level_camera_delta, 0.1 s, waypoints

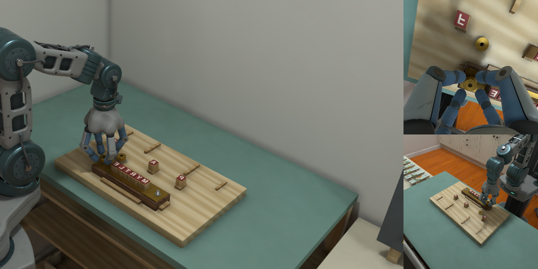R -197 867 1231, 0 100 0, 49 0 -87, 32, tips 0 -26 157, 25 0 157, 0 25 157, -26 0 158. Camera 956, 5 53 85, 100 -10 0

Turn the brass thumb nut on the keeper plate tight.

R500501500500415500500t500501500i500500500m500500500r500500500
